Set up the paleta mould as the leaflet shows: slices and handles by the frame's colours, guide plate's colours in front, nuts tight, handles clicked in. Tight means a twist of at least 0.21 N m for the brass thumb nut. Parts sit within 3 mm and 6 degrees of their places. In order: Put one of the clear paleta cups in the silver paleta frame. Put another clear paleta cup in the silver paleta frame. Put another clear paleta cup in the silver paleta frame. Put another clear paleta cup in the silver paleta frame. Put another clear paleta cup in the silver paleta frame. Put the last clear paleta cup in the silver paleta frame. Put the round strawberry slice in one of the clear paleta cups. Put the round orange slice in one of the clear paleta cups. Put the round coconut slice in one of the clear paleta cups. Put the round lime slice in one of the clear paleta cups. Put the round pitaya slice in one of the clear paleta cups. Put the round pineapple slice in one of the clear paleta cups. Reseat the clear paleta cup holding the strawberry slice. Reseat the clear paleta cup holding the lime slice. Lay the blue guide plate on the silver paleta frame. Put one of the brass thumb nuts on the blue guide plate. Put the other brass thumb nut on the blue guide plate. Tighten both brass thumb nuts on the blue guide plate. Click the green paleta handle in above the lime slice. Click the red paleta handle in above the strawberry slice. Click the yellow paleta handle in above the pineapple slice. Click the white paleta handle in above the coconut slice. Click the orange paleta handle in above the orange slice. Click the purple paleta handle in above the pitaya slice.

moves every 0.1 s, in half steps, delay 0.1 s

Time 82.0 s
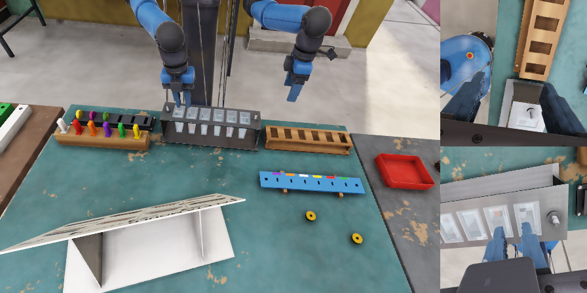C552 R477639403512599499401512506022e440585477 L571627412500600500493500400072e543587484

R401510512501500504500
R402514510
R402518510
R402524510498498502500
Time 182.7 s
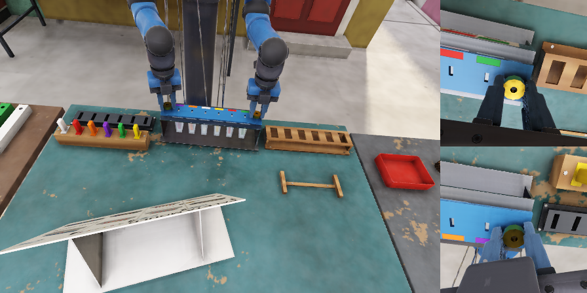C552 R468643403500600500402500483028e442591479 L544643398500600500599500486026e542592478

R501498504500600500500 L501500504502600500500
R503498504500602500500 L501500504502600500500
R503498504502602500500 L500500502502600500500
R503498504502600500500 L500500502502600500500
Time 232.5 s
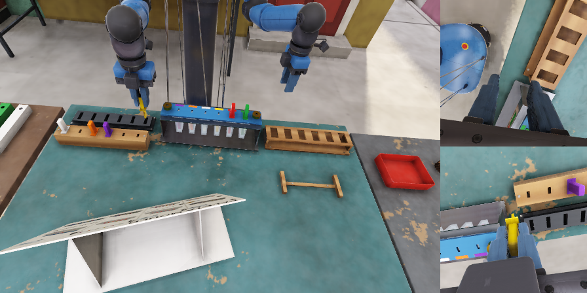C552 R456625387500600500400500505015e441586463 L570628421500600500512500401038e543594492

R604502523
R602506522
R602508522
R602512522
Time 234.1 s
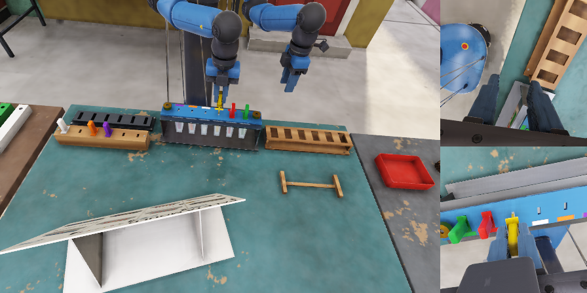C552 R512631400500600500400500507015e463581463 L570628421500600500512500401038e543594492

R500528500
R498534500
R500536500
R500532500
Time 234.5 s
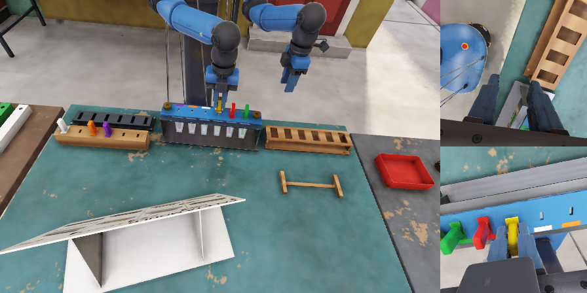C552 R512638400500600500400500507015e463581463 L570628421500600500512500401038e543594492

R500524500
R500518500
R498520500
R498522500
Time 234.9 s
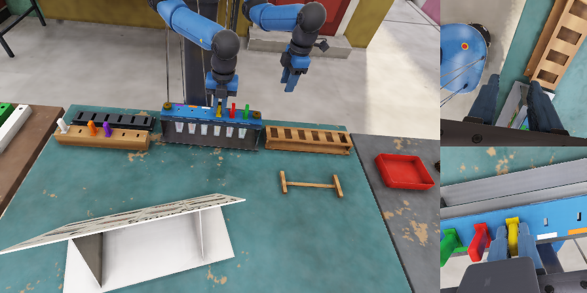C552 R512641400500600500400500507015e463581463 L570628421500600500512500401038e543594492

R498520500
R498516500
R496508501
R496502501
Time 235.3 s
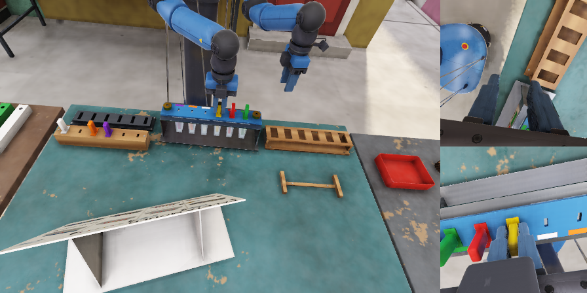C552 R512641400500600500400500507015e463581463 L570628421500600500512500401038e543594492

R498496500
R498494500
hold
hold
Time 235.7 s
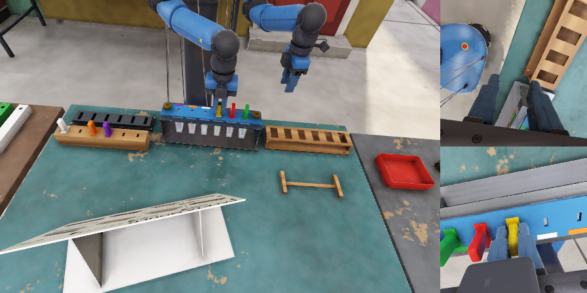C552 R512641400500600500400500507015e463582463 L570628421500600500512500401038e543594492

R498494500500500500512
hold
hold
hold
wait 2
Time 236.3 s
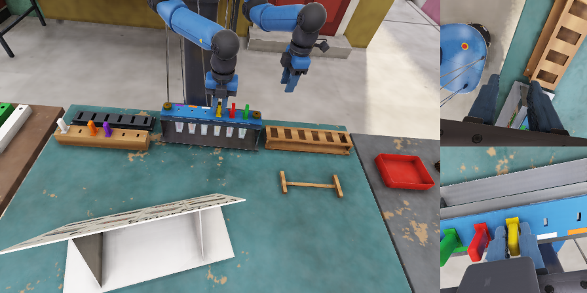C552 R512640400500600500400500507027e463581463 L570628421500600500512500401038e543594492

R500500500
hold
hold
hold
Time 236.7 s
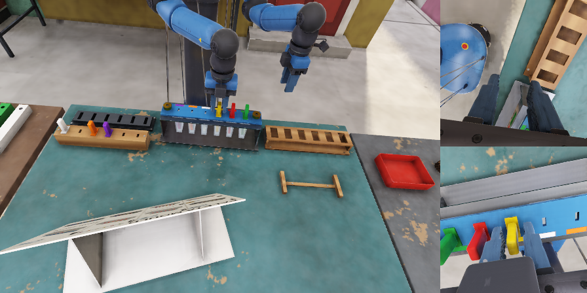C552 R512640400500600500400500507027e463581463 L570628421500600500512500401038e543594492

hold
R498488490
R498476478
R493462463
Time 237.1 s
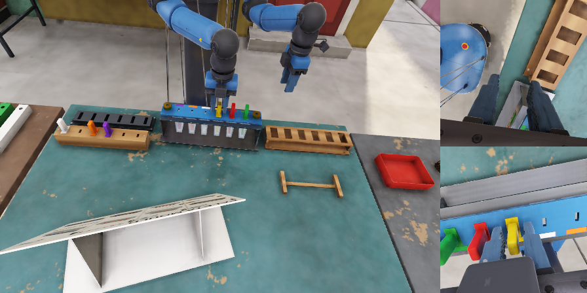C552 R512638398500600500400500507027e463580461 L570628421500600500512500401038e543594492

R485454452
R466464460
R446482473
R422498488
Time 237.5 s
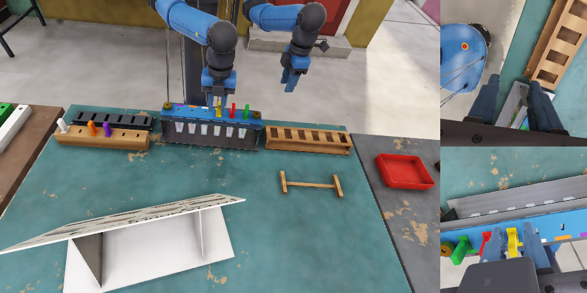C552 R506631389500600500400500507027e462578457 L571629421500600500512500401038e543594492

R404508498
R396512501
R394514499
R396514499
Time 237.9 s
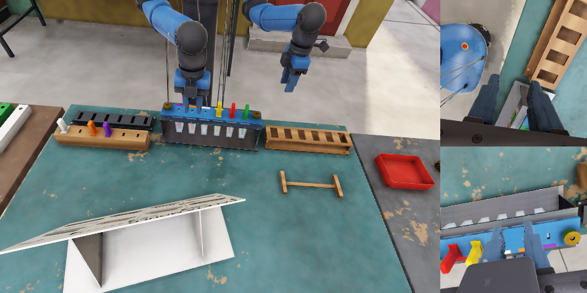C552 R488632388500600500400500507027e453583460 L570628421500600500512500401038e543594492

R398514499500498502500
R396514499
R396514499
R396514501
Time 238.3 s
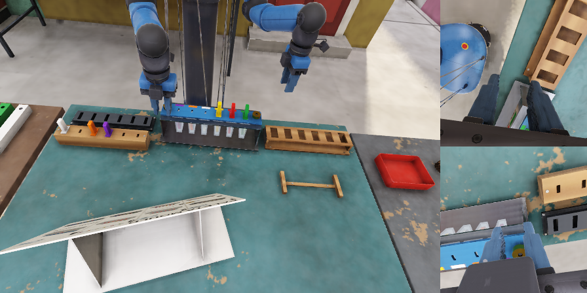C552 R462636388500600500400500506027e442587465 L570628421500600500512500401038e543594492

R396512499
R396512499
R396514499
R396514499500498500500
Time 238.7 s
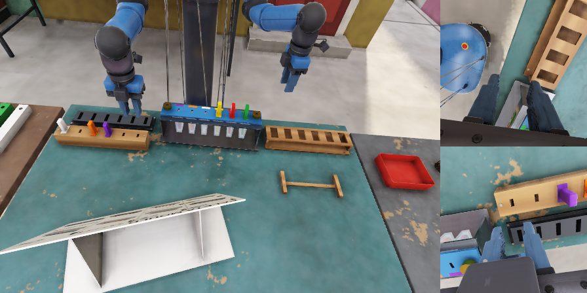C552 R438639388500600500400500506027e434588467 L570628421500600500512500401038e543594492

R396514499
R396512499
R394512499
R394514499
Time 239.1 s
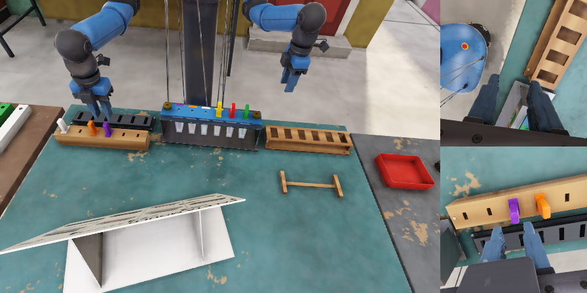C552 R415642387501600500400501505027e427587465 L570628421500600500512500401038e543594492

R396514499
R400512500
R408510499498498502500
R433508498
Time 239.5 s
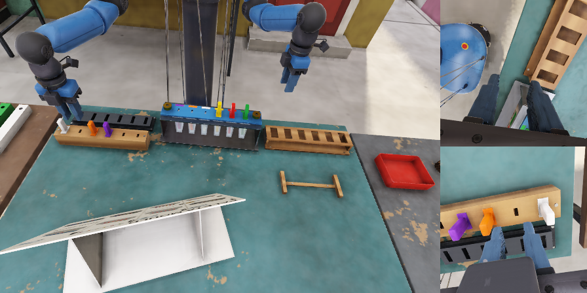C552 R392645387501600500400501505027e419584461 L570628421500600500512500401038e543594492

R457504500
R482500501
hold
hold
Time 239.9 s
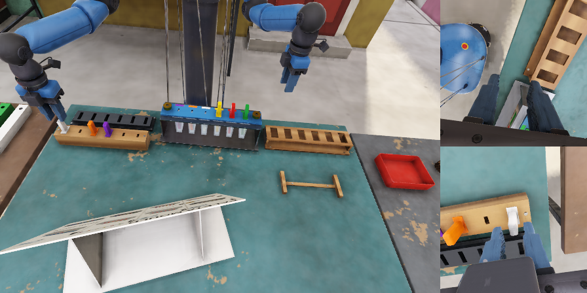C552 R384646387500600500400500504027e416583460 L570628421500600500512500401038e543594492

R500500500
R500502500
R500510500
R500520500
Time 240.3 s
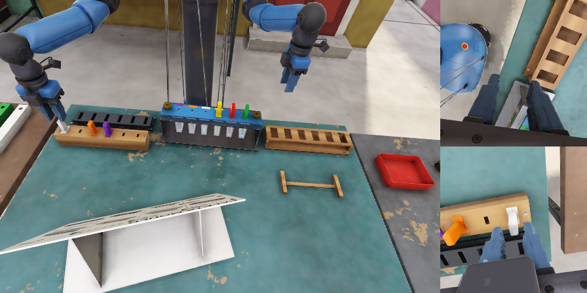C552 R384646387500600500400500504027e416583460 L570628421500600500512500401038e543594492

R500530500
R502538500
R502534502
R500524502
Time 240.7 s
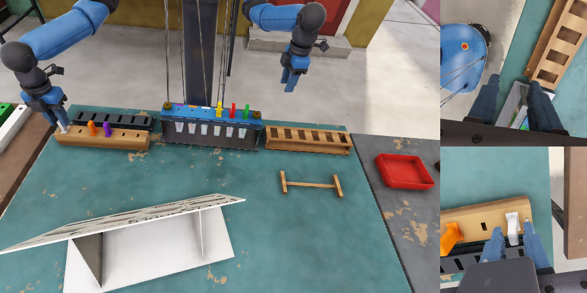C552 R384654387500600500400500504027e416582459 L570628421500600500512500401038e543594492

R500512500
R500504500
hold
R500500502500500500479
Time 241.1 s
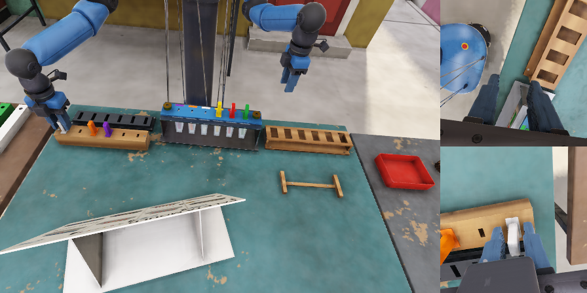C552 R384656387500600500400500504027e416582459 L570628421500600500512500401038e543594492

R500498500
hold
hold
hold
hold
